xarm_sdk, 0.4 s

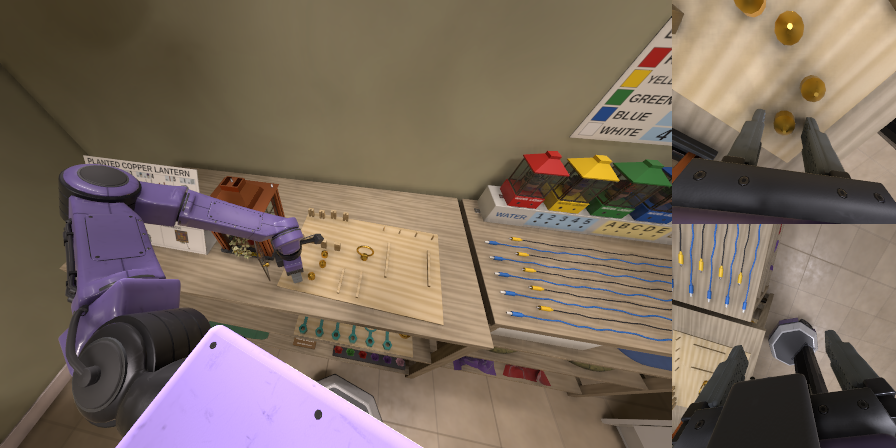R 462 -479 400, 0 0 -100, -71 -71 0, 94. L 378 305 30, 0 0 -100, -74 -68 0, 45. Base. Head 26 50. Camera 120 34 693, 58 28 -77, 44 -90 0
right.set_servo_cartesian([462.4, -479.3, 400.1, 180.0, -0.2, -45.0])
right.set_gripper_position(850)
left.set_servo_cartesian([377.7, 305.5, 29.5, -179.9, 0.2, -47.3])
left.set_gripper_position(403)
base.move(0.0, 0.0, 0.0)
head.move(26.1, 50.0)

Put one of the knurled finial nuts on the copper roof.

right.set_servo_cartesian([462.2, -479.3, 400.2, 180.0, -0.3, -45.0])
left.set_servo_cartesian([377.8, 305.5, 23.4, -179.8, 0.1, -47.3])
